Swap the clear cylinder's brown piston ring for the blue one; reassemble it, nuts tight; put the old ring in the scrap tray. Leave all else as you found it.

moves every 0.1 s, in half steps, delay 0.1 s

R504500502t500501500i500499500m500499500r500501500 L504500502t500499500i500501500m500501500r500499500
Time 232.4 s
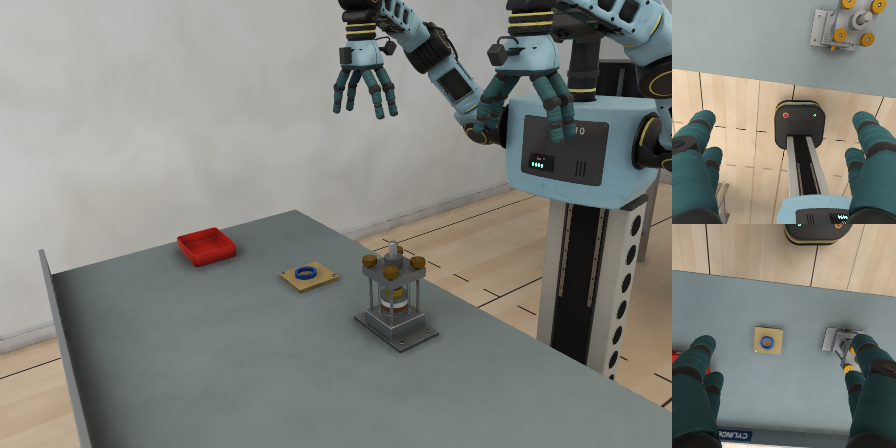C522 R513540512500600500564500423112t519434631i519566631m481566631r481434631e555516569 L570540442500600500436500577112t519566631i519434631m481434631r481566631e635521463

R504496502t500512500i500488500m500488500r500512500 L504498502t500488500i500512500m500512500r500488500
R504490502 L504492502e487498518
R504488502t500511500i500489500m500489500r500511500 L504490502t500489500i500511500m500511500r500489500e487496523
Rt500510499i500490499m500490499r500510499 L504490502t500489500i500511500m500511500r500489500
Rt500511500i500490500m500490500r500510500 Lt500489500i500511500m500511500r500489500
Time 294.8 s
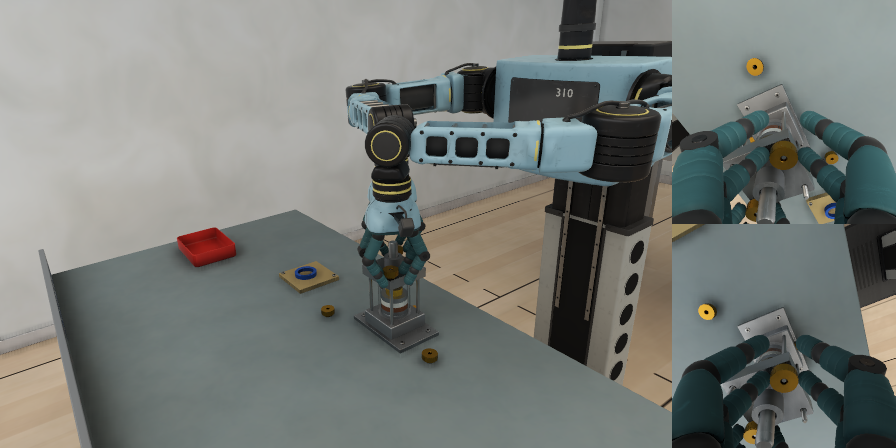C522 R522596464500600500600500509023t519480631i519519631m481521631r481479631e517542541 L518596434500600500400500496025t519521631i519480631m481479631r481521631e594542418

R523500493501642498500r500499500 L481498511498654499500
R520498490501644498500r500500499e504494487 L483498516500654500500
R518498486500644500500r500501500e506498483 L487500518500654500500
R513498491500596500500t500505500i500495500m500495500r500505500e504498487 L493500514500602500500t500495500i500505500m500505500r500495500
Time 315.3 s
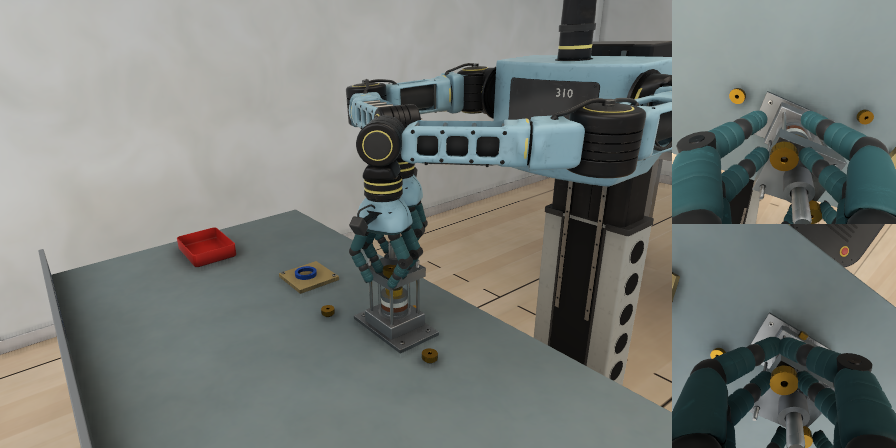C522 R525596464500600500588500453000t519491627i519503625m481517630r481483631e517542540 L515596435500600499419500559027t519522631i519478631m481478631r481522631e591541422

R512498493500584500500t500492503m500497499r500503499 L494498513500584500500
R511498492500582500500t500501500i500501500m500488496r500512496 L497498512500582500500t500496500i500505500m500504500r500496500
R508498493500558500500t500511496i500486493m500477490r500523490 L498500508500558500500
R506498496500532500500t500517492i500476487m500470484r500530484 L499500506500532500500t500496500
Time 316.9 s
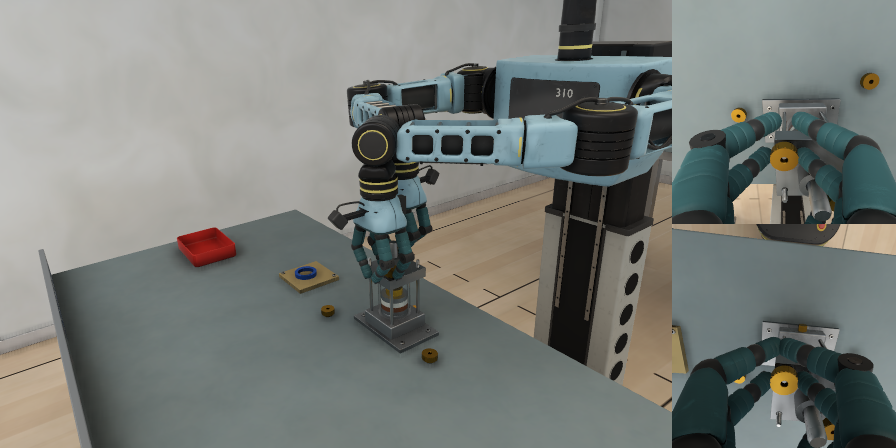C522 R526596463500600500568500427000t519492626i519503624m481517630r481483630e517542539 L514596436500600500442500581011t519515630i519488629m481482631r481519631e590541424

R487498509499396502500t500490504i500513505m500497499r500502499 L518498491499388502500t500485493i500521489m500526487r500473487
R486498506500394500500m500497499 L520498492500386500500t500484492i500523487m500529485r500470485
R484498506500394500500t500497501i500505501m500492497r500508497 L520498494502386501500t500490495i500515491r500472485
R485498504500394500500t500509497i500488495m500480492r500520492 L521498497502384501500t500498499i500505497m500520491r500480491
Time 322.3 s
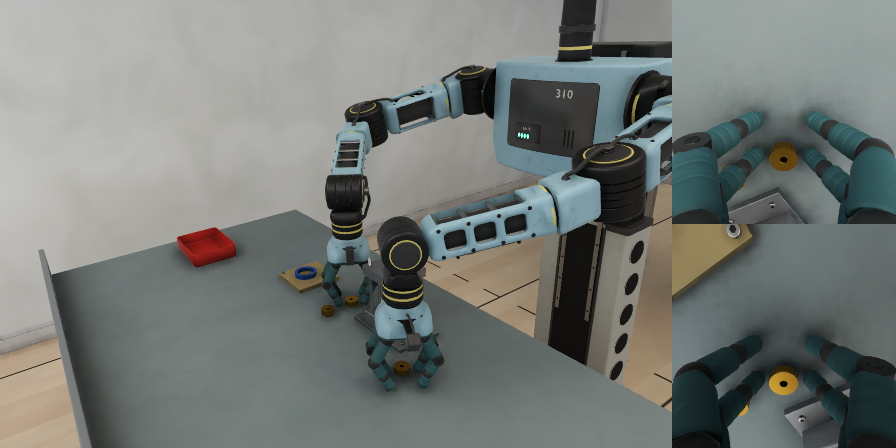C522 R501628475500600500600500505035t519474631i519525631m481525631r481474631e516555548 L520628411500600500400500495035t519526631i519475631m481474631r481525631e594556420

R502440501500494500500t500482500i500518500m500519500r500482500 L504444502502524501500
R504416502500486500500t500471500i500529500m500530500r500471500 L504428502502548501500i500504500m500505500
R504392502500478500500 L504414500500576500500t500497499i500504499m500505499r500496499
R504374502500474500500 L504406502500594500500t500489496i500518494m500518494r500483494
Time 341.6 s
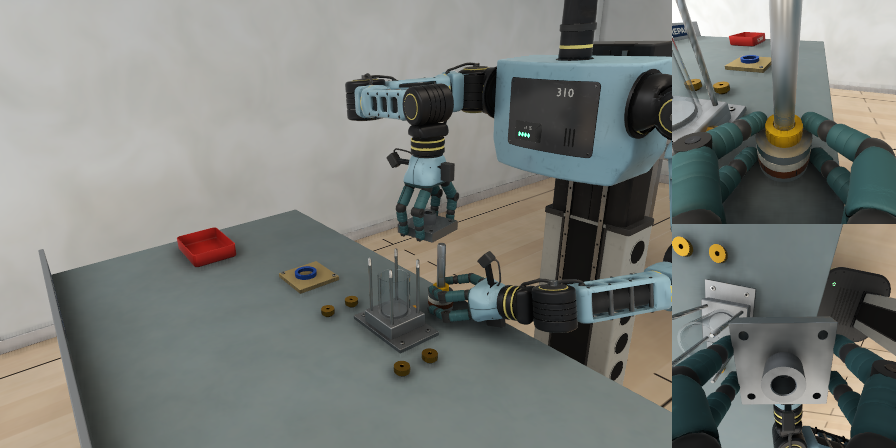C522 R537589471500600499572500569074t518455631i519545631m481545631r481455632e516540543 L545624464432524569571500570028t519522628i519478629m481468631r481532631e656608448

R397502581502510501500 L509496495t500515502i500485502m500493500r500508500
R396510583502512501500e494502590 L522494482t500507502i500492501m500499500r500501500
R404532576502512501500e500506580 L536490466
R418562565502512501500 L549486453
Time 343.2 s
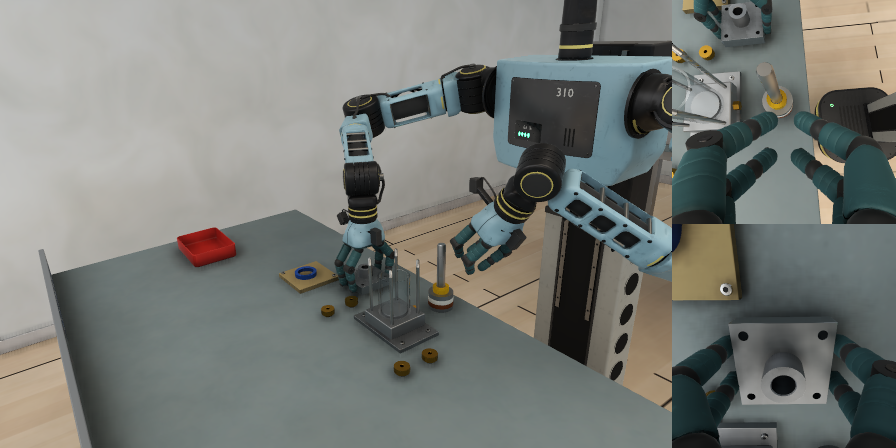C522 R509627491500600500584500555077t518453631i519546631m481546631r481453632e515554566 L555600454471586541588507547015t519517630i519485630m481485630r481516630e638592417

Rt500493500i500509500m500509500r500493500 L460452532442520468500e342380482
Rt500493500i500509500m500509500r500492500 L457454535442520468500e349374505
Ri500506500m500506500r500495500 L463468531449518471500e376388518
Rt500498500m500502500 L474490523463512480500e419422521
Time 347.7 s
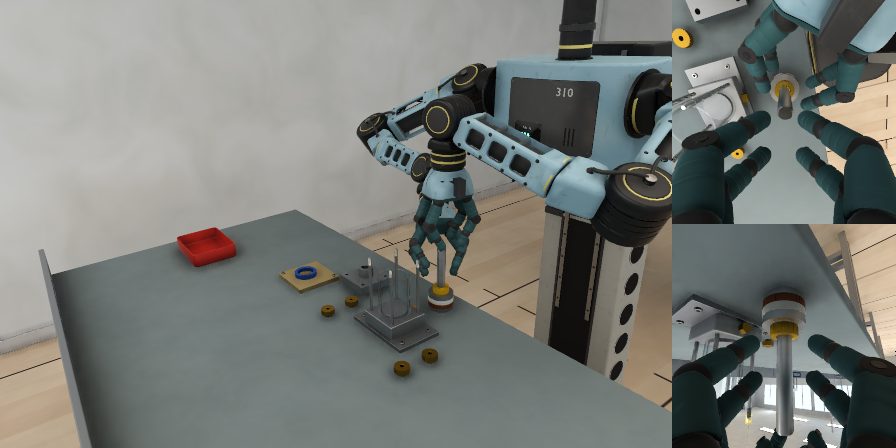C522 R545612470495564424600500493040t518472631i519528631m481528631r481472631e525570585 L546593460500600500595500531022t519519631i519481631m481480631r481519631e602564415

hold
hold
hold
R500506487t500501500i500499500m500499500r500501500 L503502499t500495500i500505500m500505500r500495500
R500514473 L504504500498500499500e500490496
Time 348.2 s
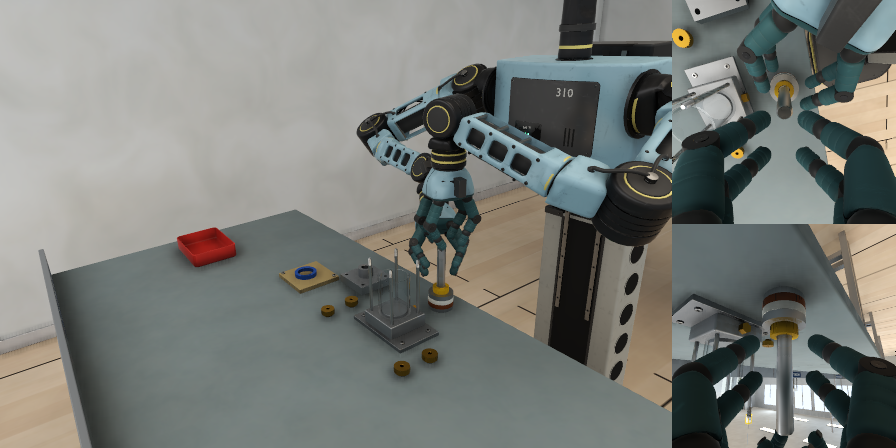C522 R545612470495564424600500493040t518472631i519528631m481528631r481472631e525570585 L546592460500600500595500531022t519519631i519481631m481480631r481519631e602563415

R499518464 L504506500t500494500i500505500m500505500r500495500e501488494
R500518462 Lt500494500i500505500m500505500r500495500
R501512474 Lt500495500i500505500m500505500r500495500
R502506486 Lt500494500i500505500m500505500r500495500
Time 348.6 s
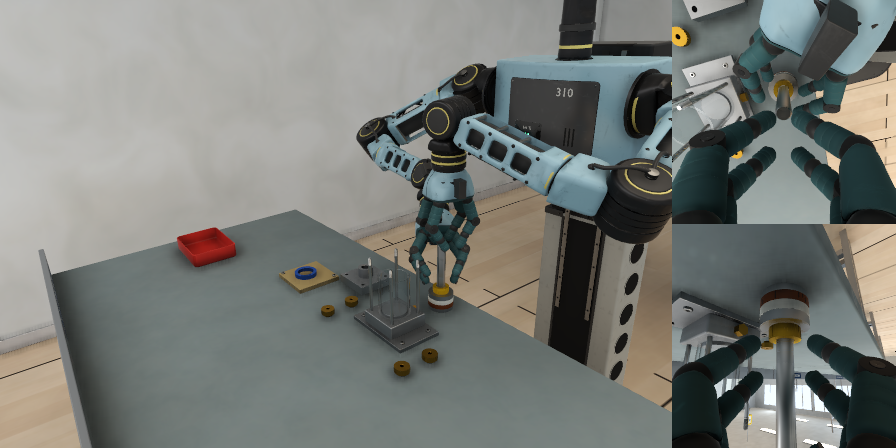C522 R544614465495564424600500493038t518473631i519527631m481528631r481473631e525573580 L546593460500600500595500531010t519513631i519486631m481486631r481514631e602562414

Lt500494500i500505500m500505500r500495500
Lt500495500i500505500m500505500r500495500
Li500505500m500505500r500495500
Lt500498499i500502499m500502499r500498499
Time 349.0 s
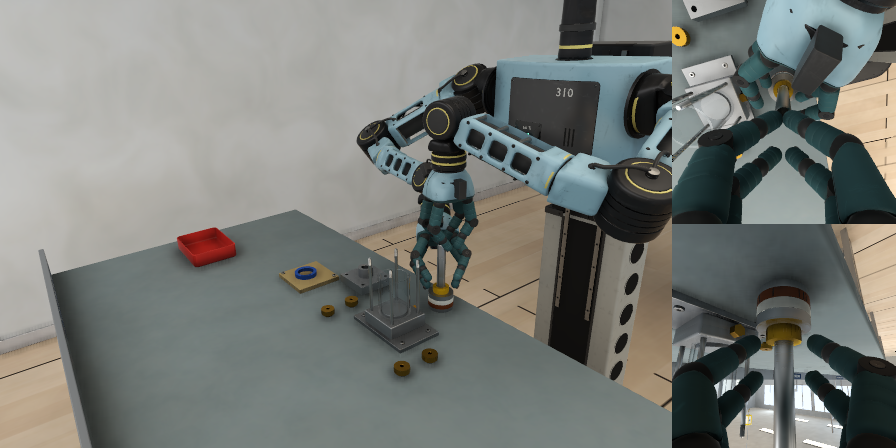C522 R544615463495564424600500493038t518473631i519527631m481527631r481473631e525574578 L546593460500600500595500531000t519506631i519491631m481491631r481508631e602562414

L502504501t500489495i500516492m500515493r500485493
L502510501t500493497i500509496m500508496r500492496e503494495
L502516501t500496498i500506497m500505498r500496498e503490493
Rt500506500i500494500m500494500r500505500 L503518499i500505498m500504499e504488491
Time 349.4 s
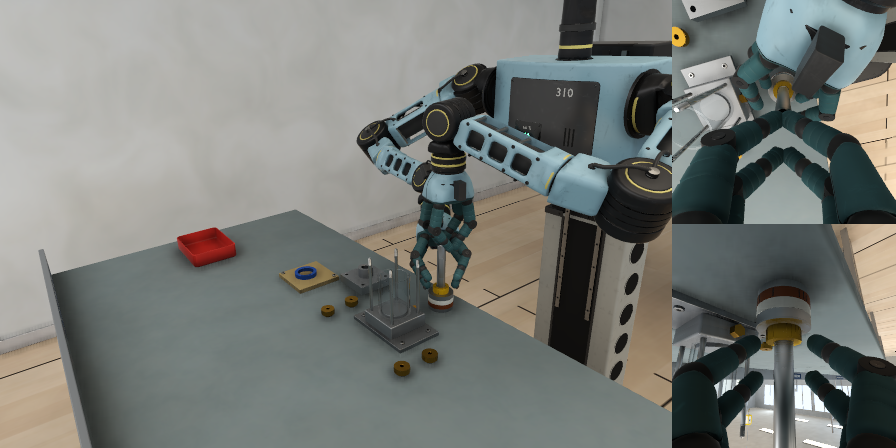C522 R544615463495564424600500493038t518473631i519527631m481527631r481473631e525574578 L546594460500600500595500531000t519504631i519493631m481494631r481506631e602562414

Rt500512500i500488500m500488500r500512500 L503522499t500494498i500510496m500508497r500492497e507492490
L501526498e503494495
Rt500508497i500487496m500487496r500513496 Le504500495
Rt500520490i500471485m500473486r500527486 L501526498
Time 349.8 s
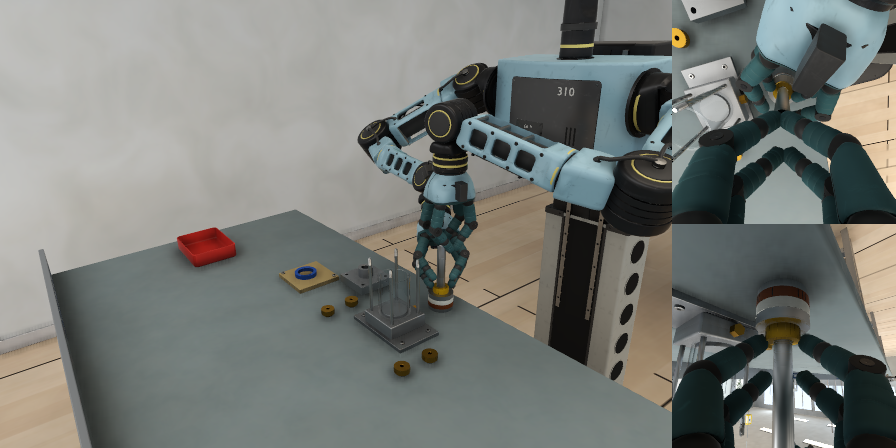C522 R544615464494564424600500493025t518479632i519520632m481518631r481482631e525573578 L546594461499600501595500531000t519503630i519491631m481494631r481506631e603559413

Rt500531481i500457469m500461471r500538472
R500502500500498500500m500468475r500532476 Lt500495499
R497508501500486500500t501529484i500461470m500470477r500529478
R499510502500474500500i500461471m500471478r500529479
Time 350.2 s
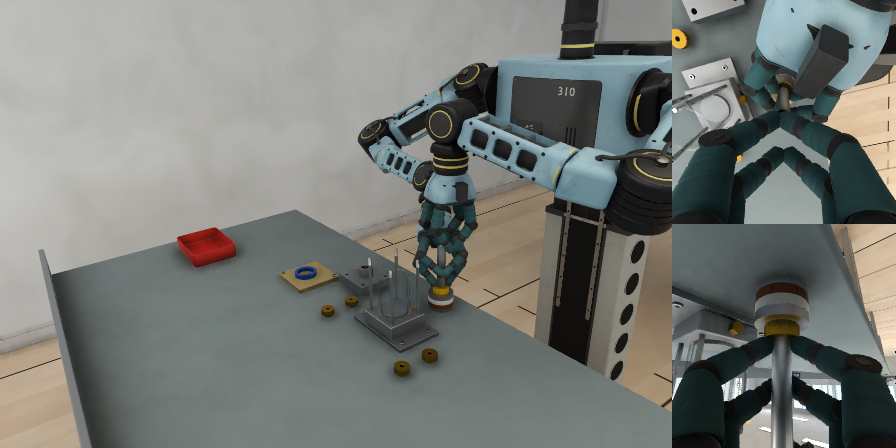C522 R545614463495564423600500494012t518485628i519513629m481505625r481495625e525573578 L546595461499600501595501531000t519502630i519491631m481494631r481506631e603559412

R499512502503464499500e478456500
R499514502503460499500m500471478e474450494
R497514501501458498500t500528485i500462472m500472479r500528479
R497516501501458498500
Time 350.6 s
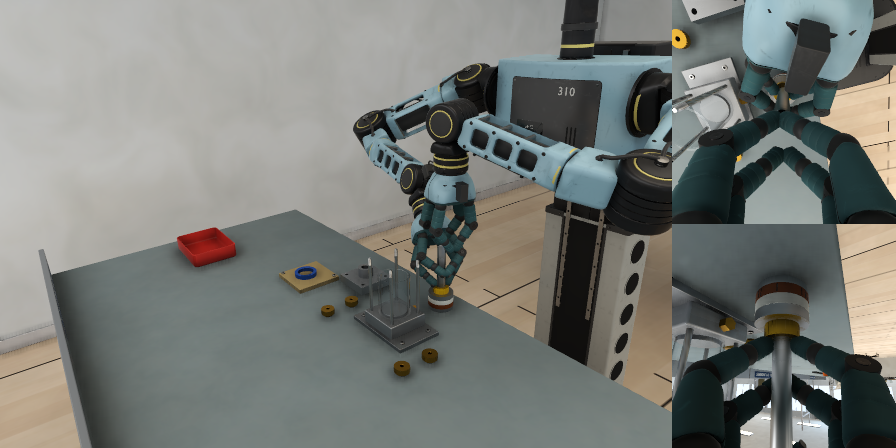C522 R545614463510564424599501514012t518485629i519513629m481505626r481495625e522567578 L546595461499600501595501531000t519502630i519491631m481494631r481506631e603559412

R497516501501458498500t500527486i500463474m500473480r500527481 L499526497
R498514499503458499500
R496514498503458499500i500464475m500474481r500526481
R496514498500458500500t501526487i500465476r500525482
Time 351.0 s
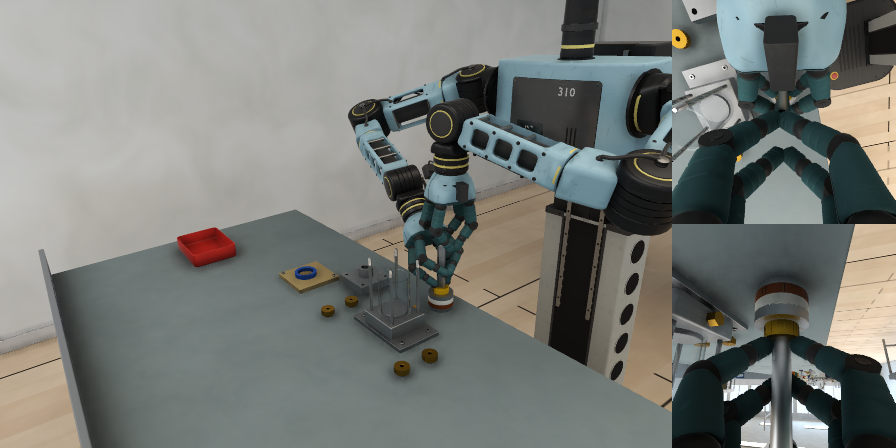C522 R545614464528564429593500537012t518485629i519512629m481505626r481495626e518560576 L546595461499600501595501531000t519502629i519491631m481494631r481506631e603559412

R496514498500456500500m500475482
R498514499500456500500t500525488i500466477m500475483r500524483
R498516499501456498500t500524488i500466478m500476484r500523484
R498516499501456498500
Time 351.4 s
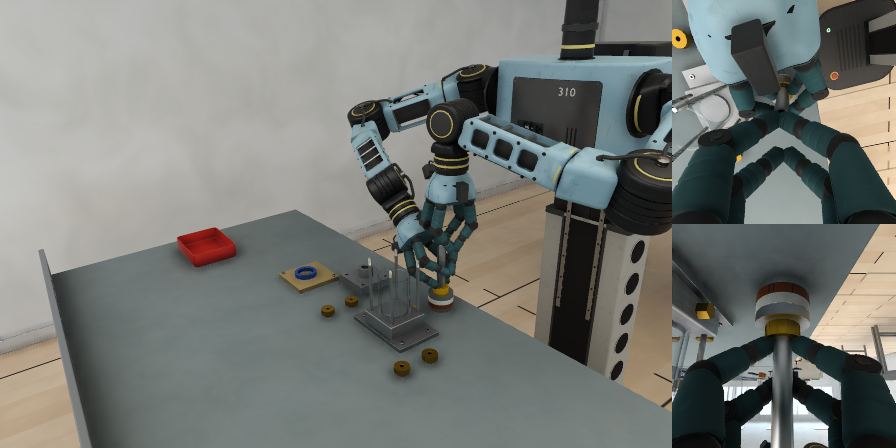C522 R546614464544565438581501558012t518485629i519513629m481505626r481495626e518560572 L546595461499600501595501531000t519502629i519491631m481494631r481506631e603559412

R498514499500456500500t500523489i500467479m500477485r500522485
R498514499498458499500i500468480r500521486
R500514500498470499500t501522489m500478485
Rt501522490i500469481m500478486r500520487
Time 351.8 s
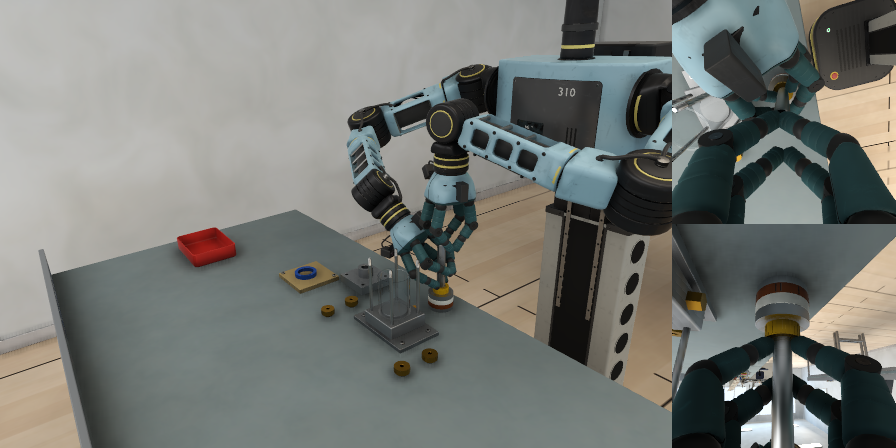C522 R546614464558565450566500576012t518485629i519513629m481505626r481495626e517562566 L546595461499600501595501531000t519502630i519491631m481494631r481506631e603559412

hold
Rt500521490m500479486
Ri500470482m500480487r500519488
hold
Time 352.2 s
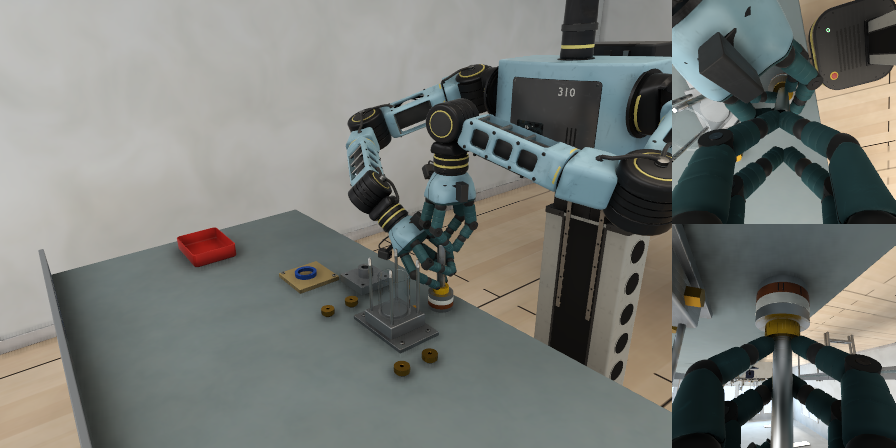C522 R546614464560564452562501578012t518485629i519513629m481505626r481495626e518563565 L546595461499600501595501531000t519502630i519491631m481494631r481506631e603559412

Rt500518492i500473485m500483490r500516490
Rt500508497i500487494m500496498r500503498
Rt500495501i500505501m500513504r500487504
Rt500490502i500511502m500519505r500481505
Rt501489502i500514502
R499514497t501488503i500516503
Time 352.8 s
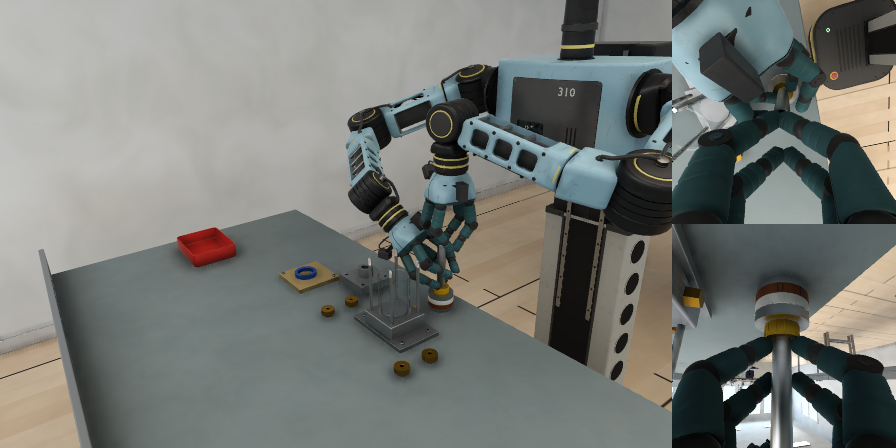C522 R546614464560564452562501578016t518482629i519514628m481517630r481483630e518563565 L546595461499600501595501531000t519502630i519491631m481494631r481506631e603559412

Rt501491502i500514503
Rt500497501i500504501
Rt500502500i500499500 L501526498496500498500
Ri500496500
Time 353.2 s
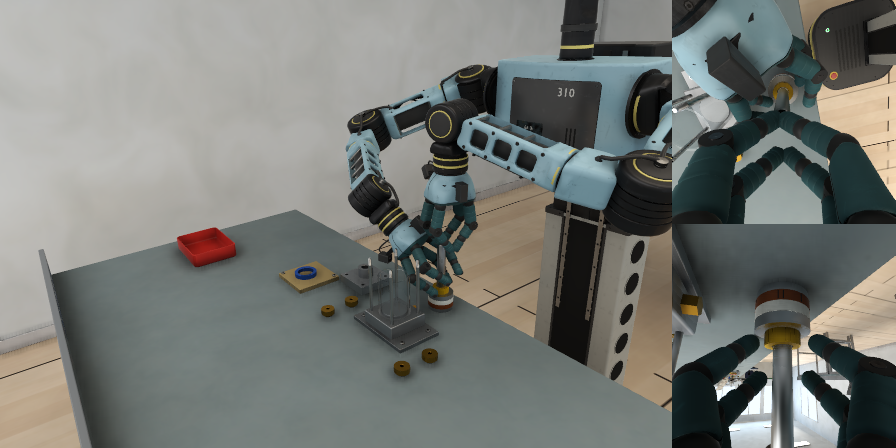C522 R546616464560564452562500579041t519472632i519528632m481524631r481476631e518563564 L546595461499600501595500531000t519502630i519491631m481494631r481506631e603559412

R499500497498508499500t500503499
R500500496497524496500i500498500
R503502493495540496500
R504502491492550494500e502490541
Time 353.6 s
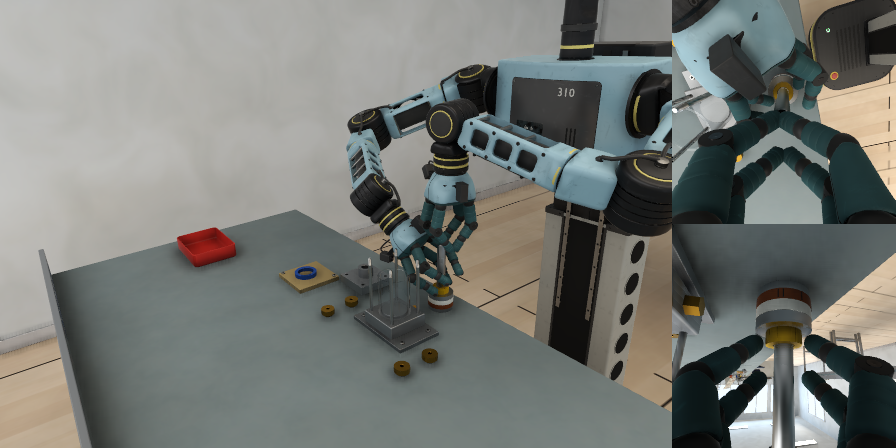C522 R546616463557563447568501574034t519475631i519525631m481524631r481476631e518563566 L546595461499600501595501530000t519502630i519491631m481494631r481506631e603559412

R504500491492552494500
R504500491490552493500
R497498488492542494500
R482498482494526495500
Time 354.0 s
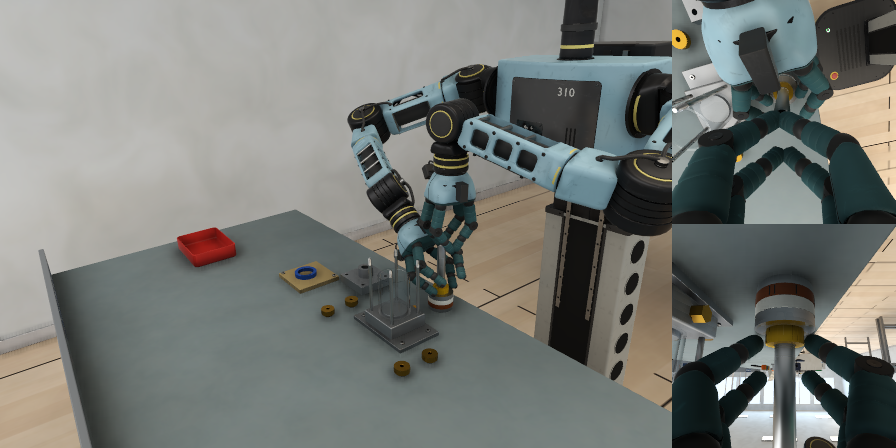C522 R546616462541559430586501551034t519475631i519525631m481524631r481476631e518561572 L546595461499600501595501530000t519502630i519491631m481494631r481506631e603559412

R477498487497512496500
R486500502
R492502516
R493502523i500496499
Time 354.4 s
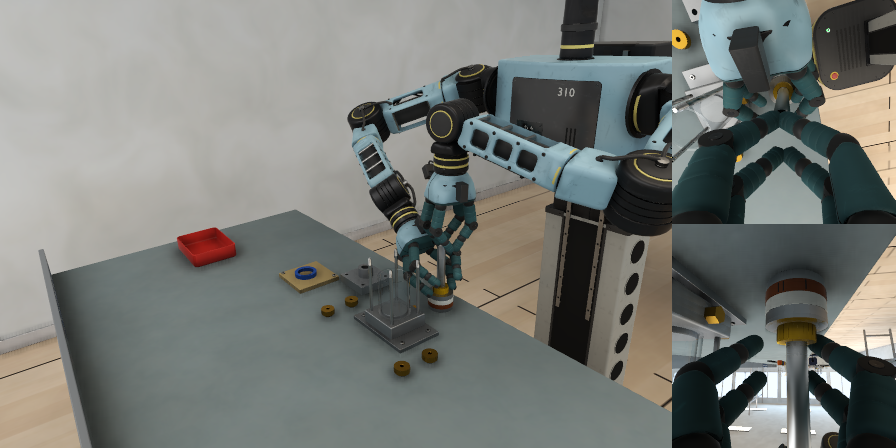C522 R544615460536557426590500544037t519475631i519528632m481524631r481476631e518561573 L546595461499600501595501530000t519502630i519491631m481494631r481506631e603559412

R489502523i500495499
R484502519i500494498
R480502515
R474502508i500493498
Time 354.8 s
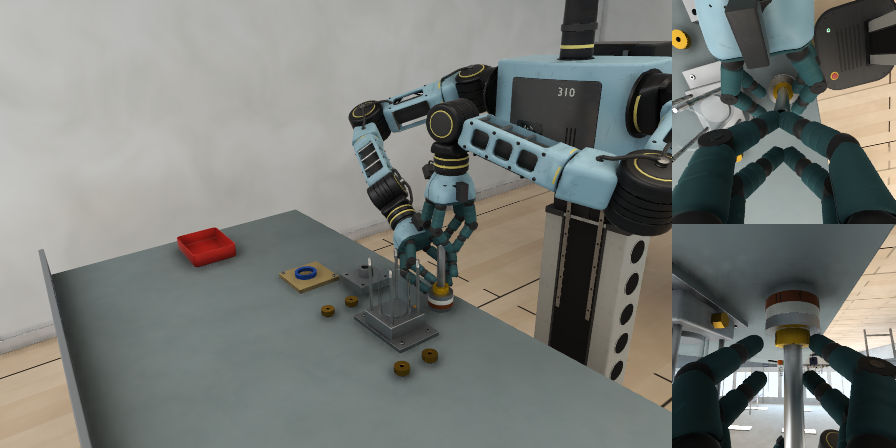C522 R542615464536557426590500544037t519475631i519528632m481524631r481476631e519560577 L546595461499600501595501530000t519502629i519491631m481494631r481506631e603559412

R504500515i500492498
R560502531i500490498
R576500527
R539500501i500499500
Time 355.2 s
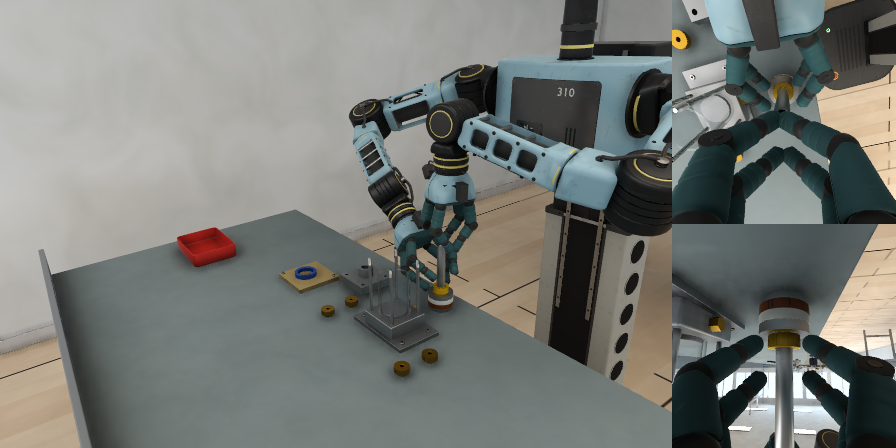C522 R545616468535557426590500544031t519475631i519522630m481525631r481476631e519560579 L546595461499600501595501530000t519502630i519491631m481494631r481506631e603559412

R503500475i500503501
R499500464t499508500i500504501r500506499
R507500466t499509500 Lt500496499m500508496r500492496
R517500475t499509500r500501500
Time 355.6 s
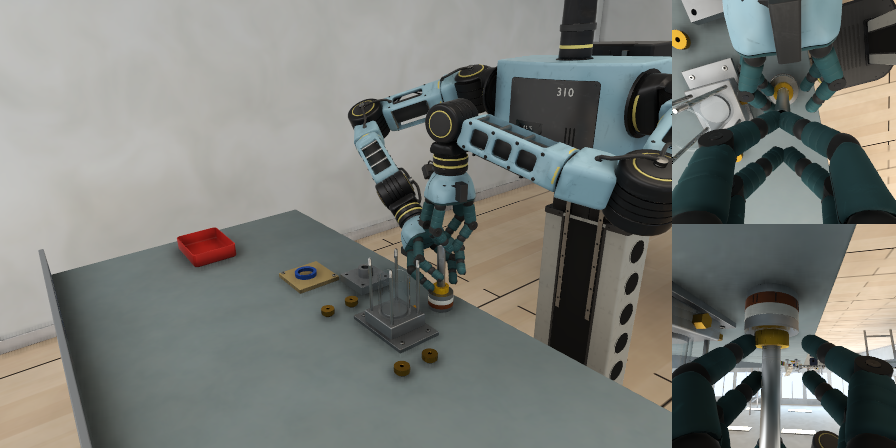C522 R547615465535557426590501543037t519470632i519523631m481525631r481475631e519559578 L546595461499600501595501530000t518502630i519491631m481494631r481506631e603559412

R522502482t499510499e493496477
R527502491t500511498
R497502483
R439502466t500511497
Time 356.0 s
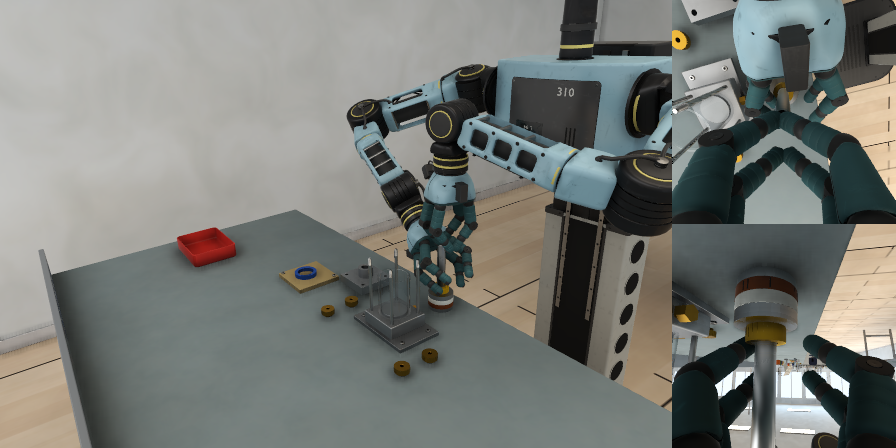C522 R550615462536557426590501544036t518472632i519524631m481525631r481476631e518559574 L546595461499600501595501530000t518502629i519491631m481494631r481506631e603559412

R424500473t500511497
R461498499t500502499
R498500523t500495501
R507500532t500493502i500489499
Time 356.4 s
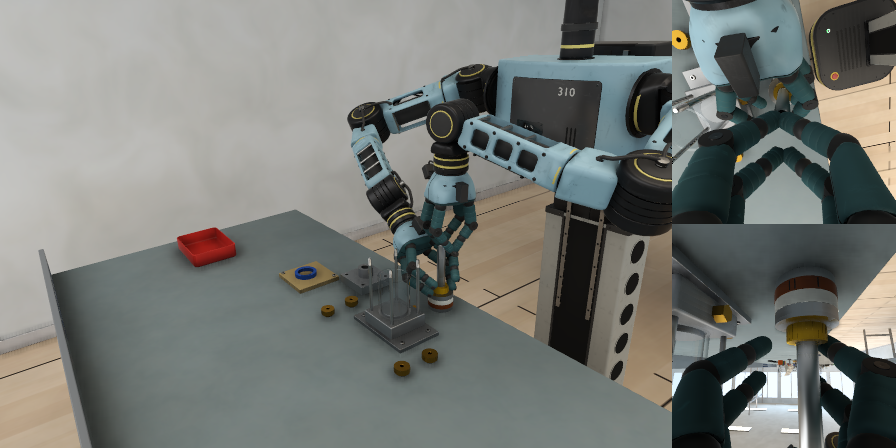C522 R543615459536557426590500544035t518482630i519533632m481525631r481475631e518561572 L546595461498600501595501530000t518502629i519491631m481494631r481506631e603559412

R497500530i500489498
R487500523i500490498
R480500515i500490498
R474500508
